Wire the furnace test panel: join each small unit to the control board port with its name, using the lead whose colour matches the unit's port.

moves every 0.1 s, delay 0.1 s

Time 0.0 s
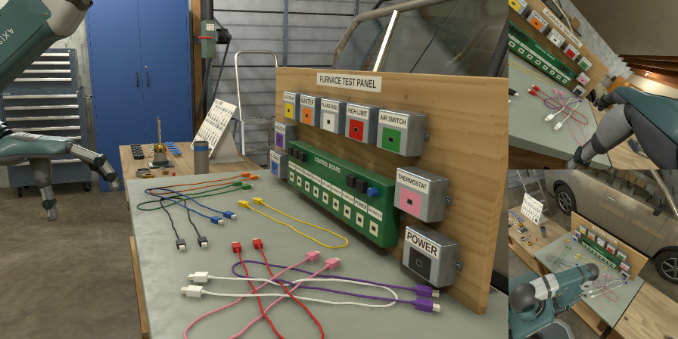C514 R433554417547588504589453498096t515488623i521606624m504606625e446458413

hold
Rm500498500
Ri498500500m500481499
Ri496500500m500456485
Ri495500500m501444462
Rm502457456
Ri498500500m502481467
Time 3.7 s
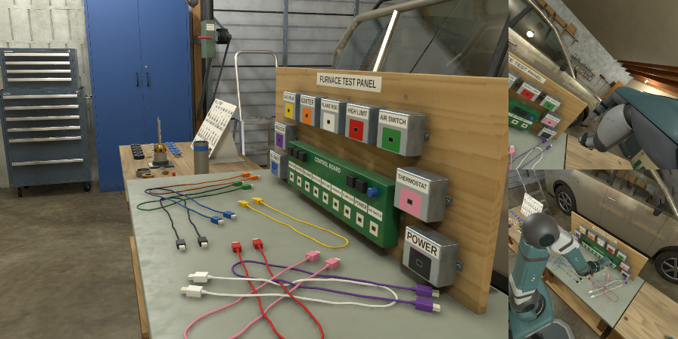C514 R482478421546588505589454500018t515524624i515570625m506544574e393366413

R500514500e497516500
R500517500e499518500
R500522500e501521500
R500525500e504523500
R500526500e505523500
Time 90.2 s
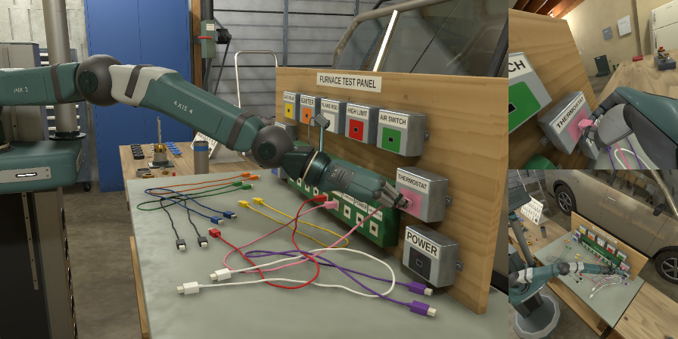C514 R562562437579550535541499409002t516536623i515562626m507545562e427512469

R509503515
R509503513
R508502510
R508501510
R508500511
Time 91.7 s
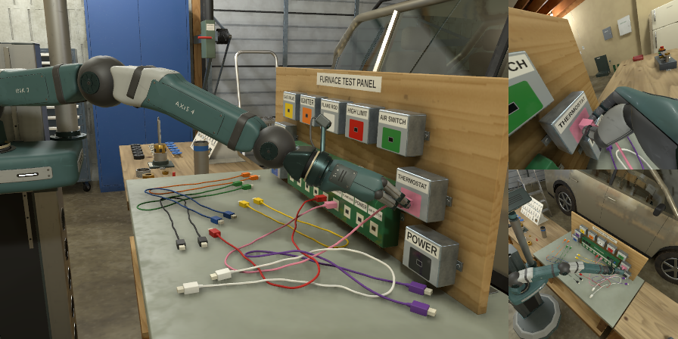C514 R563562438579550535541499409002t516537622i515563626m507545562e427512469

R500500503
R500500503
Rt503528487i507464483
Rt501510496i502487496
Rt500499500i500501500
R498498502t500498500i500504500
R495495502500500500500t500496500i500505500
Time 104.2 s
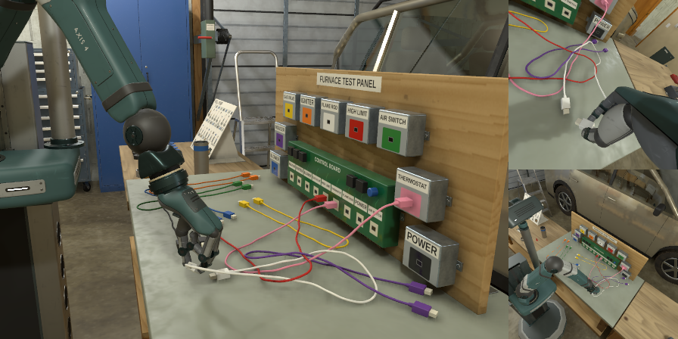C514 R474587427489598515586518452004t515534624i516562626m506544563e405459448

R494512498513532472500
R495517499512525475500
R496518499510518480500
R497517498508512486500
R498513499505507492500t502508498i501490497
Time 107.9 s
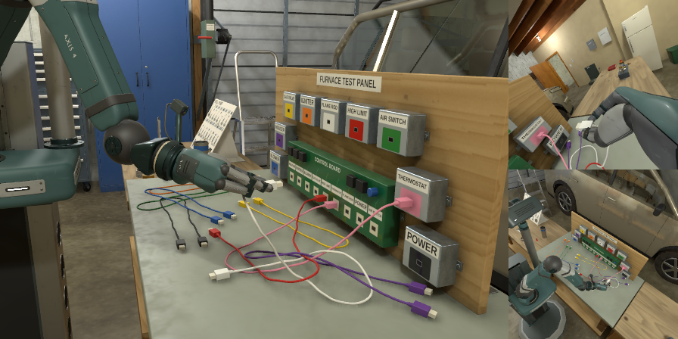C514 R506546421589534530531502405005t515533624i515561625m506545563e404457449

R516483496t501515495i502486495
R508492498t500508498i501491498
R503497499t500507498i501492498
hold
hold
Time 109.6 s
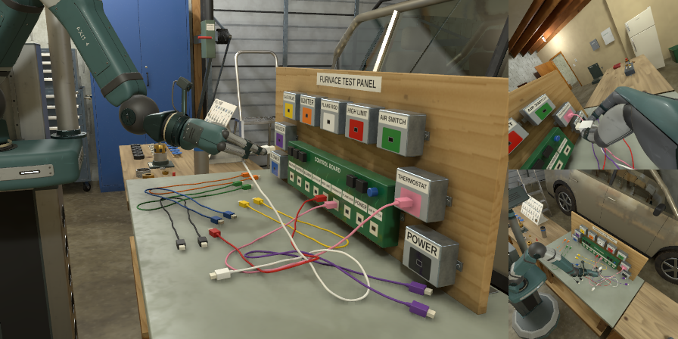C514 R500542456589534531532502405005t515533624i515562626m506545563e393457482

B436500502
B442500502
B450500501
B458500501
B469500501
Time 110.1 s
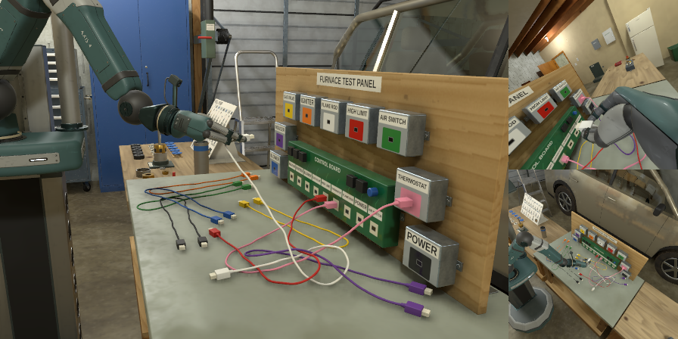C514 R490542488589534531532502405005t515533624i515562626m506545563e382457516

B482500501
hold
hold
R500500499
hold
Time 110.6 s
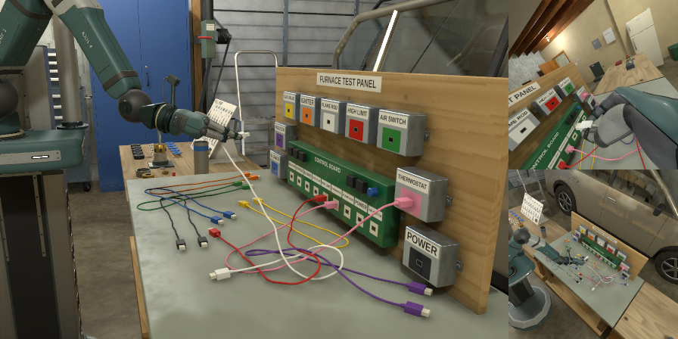C514 R489542492589534531533502406005t515533624i515562626m506545563e381457521

hold
hold
hold
R502507496
R505517491501501500500
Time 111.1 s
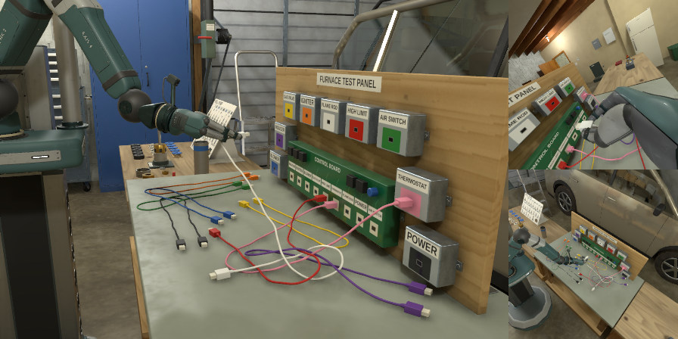C514 R489542492589534531532502405005t515533624i515562626m506545563e381457520

R509532484501502499500
R512544478501503498500
R514554473502504498500t501509498i501490497
R517556472502504499500
R524550477501502499500t502511497i502488496
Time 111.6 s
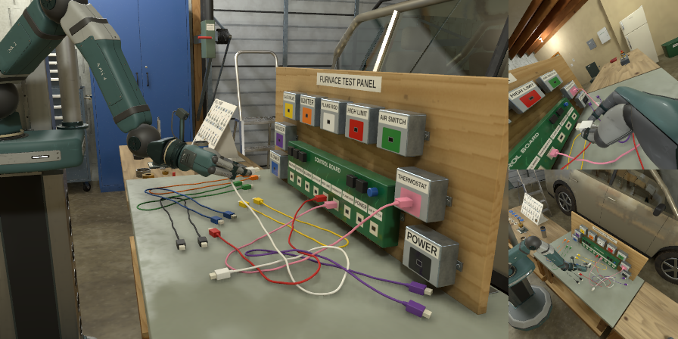C514 R496566481591531527527504404005t515533624i515561626m506545563e397476511

R532540485501501499500t502512496i502487495
R543526497501498499500t502514496i503485495
R552513506500496500500t502516494i503484494
R554506511500496500500t502518494i503482494
R551505512500496500500
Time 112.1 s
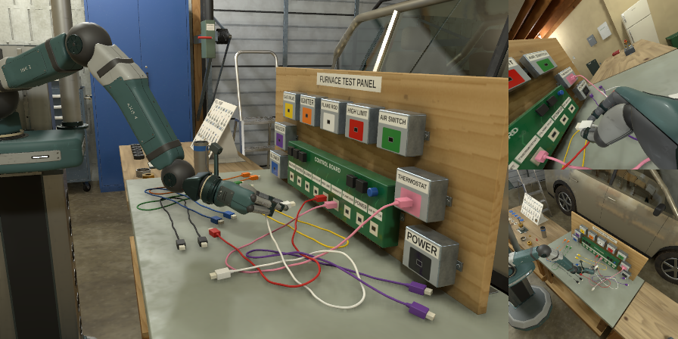C514 R519579480590530531531504405004t516534624i516561625m506545563e408497510

R542507510500497500500
R533509507500498500500i503482493
R525511503500498500500
R521510502
R514507501
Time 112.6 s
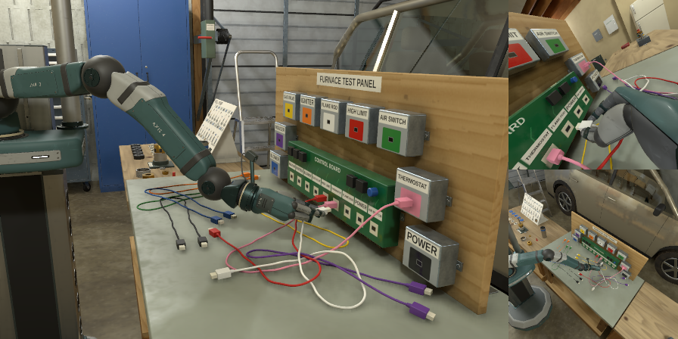C514 R536584484589530535535505406004t516533624i516560625m506545563e413514513

R508503501
R504501500t501515495i502485495
Rt500509497i501490497
R501500499t500508498i501492498
hold
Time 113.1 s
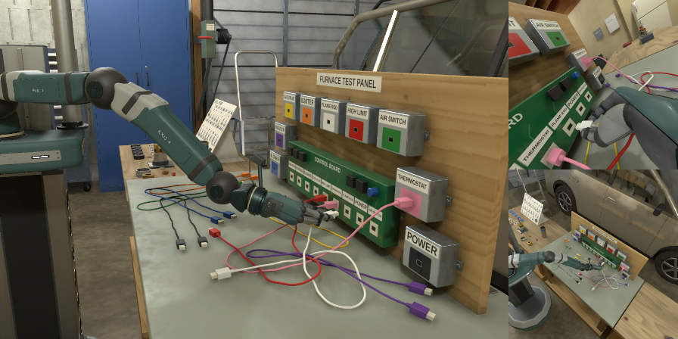C514 R539585484589530535536505407005t516533624i515561625m506545563e414518513

R500500500
Rt501508498
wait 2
R503499501500500500500
R507499502
R509500503500499500500
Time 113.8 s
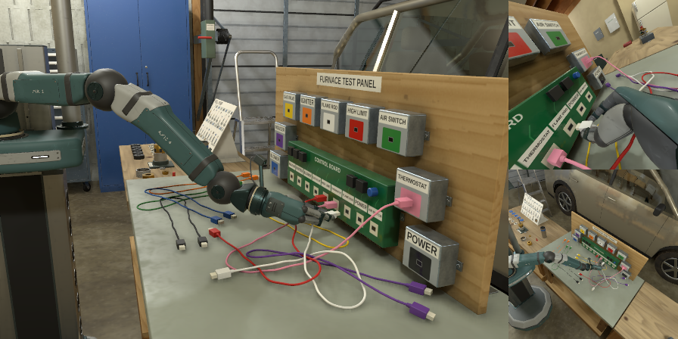C514 R541585485589530536536505407005t516533624i515561626m506545563e414520513

R509500503
R507500502
R505500501
R504500501
R504499501500500499500
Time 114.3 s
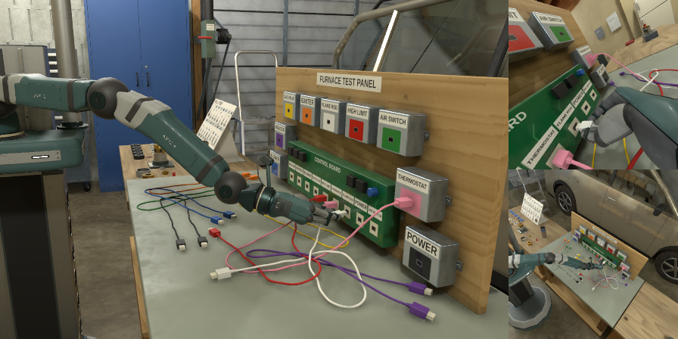C514 R544585486588530536537505407005t516533624i515561626m506545563e414524514

R503500501
R503500501
hold
hold
R502499501t501511497i502489496
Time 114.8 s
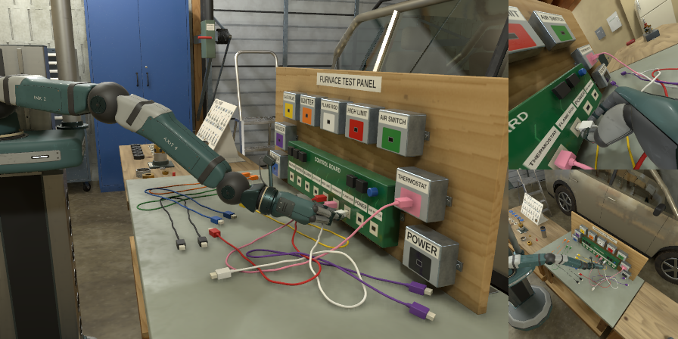C514 R545585486588529537537505407005t515533624i515561626m506545563e414527514

R503498501t501513496i502487495
R504498501500500500500t502515495i503486495
R504498502t502517494i502484494
Rt503519494i503483494
R503498502t503518494
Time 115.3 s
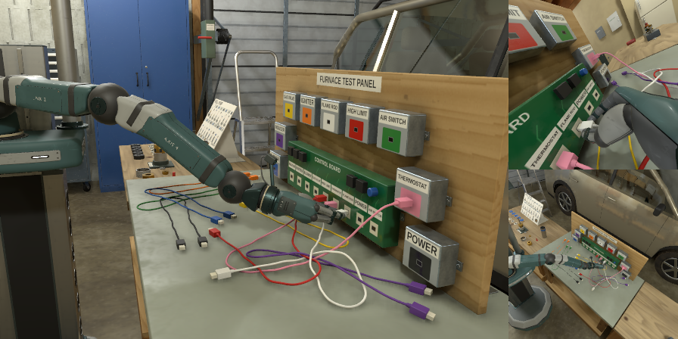C514 R546585486588529537537505407004t514533624i516560625m506545563e415527514

R503499503499499500500
R502500504
R502500504
R502500505
R502499506
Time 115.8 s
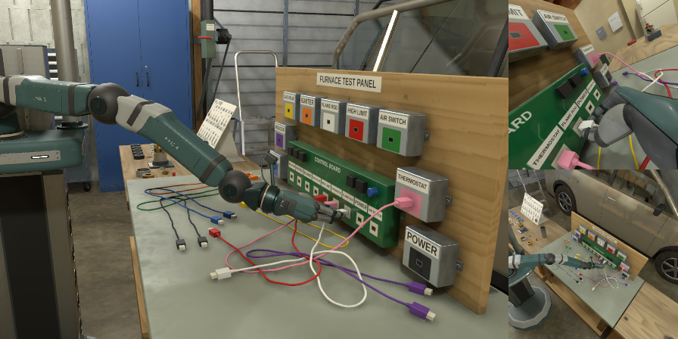C514 R546585487588530537538504407004t515534624i516561625m506545563e415527515

R502499506
R503499506
R503500506
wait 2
R502499508500499500500t503528488i505471487m500500501
R502498509t506540478i508459476
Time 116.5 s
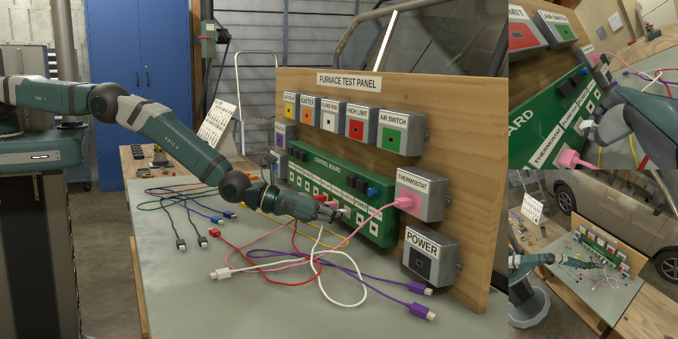C514 R546585487588530537538504408004t515535624i516562625m506545563e415527515

R502498508t506540477i509458475
Rt506540477
R503499509i509457474
R504499510m500500499
R505500511
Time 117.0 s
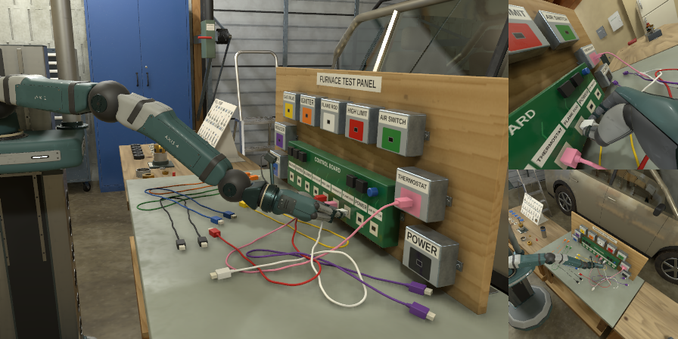C514 R546584488588530538538505408002t515537623i515563626m506545563e415526515

R506500512500498500500
R506500513
R507500513
R508500514
R509500514
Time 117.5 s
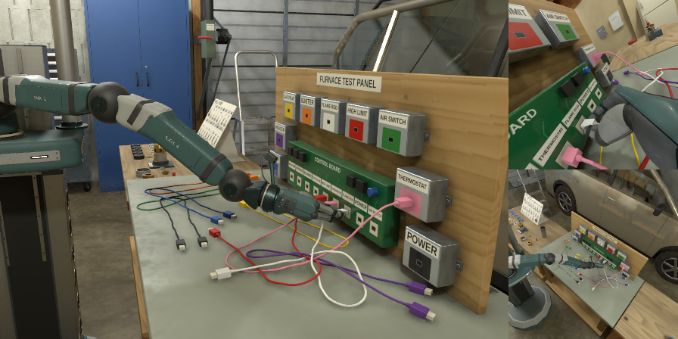C514 R546584488588530538538505408001t514539622i515565626m507545562e415527515

R510500514
R510501514
R509502514500498500500
R507502514
R508503512
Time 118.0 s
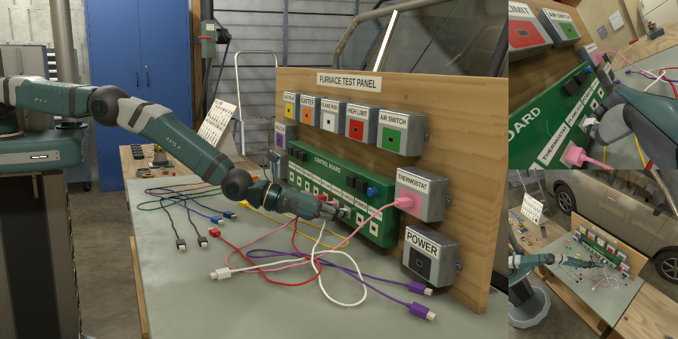C514 R547584489588529538539505408000t514541622i515567626m507545562e415529516

R509502509
R509501509500499500500
R510500510
R509500513500498500500
R509500515
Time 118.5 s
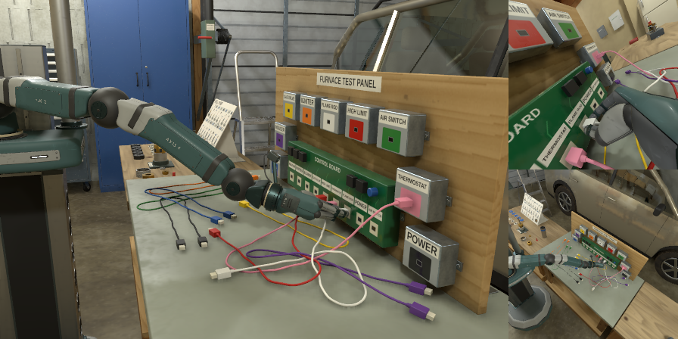C514 R548584489587530538539505408000t514540622i515566626m507545562e415530516

R509502515
R509503514
R507503511
R504502507500499500500
R502501505
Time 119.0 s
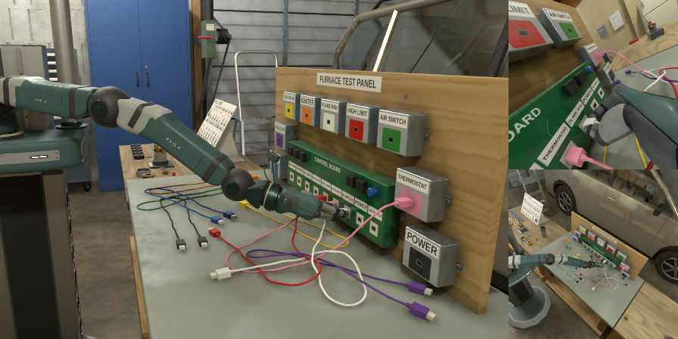C514 R548584489588529538539505408000t514540622i515566626m507545562e415529516

R499500503500500500500
R500500503
R500500504
R500500503
hold
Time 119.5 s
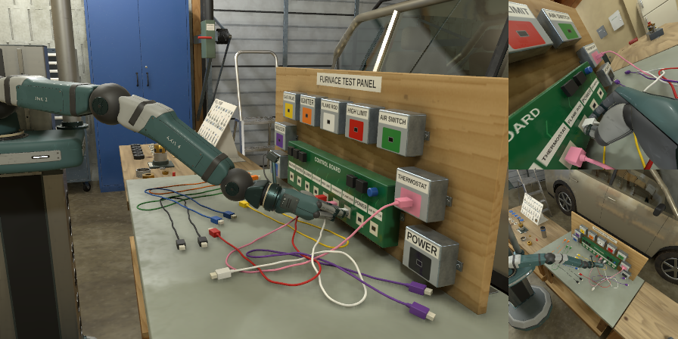C514 R547584489588530538538505408001t515540622i515566626m507545562e415527515

hold
Rt505532483i508457478
Rt504523489i506465485m500499503
R497497502t502503498i502485495m500498507
R494493502t501489501i500501499m500499507
R486485502500500500500t500487502i500503500
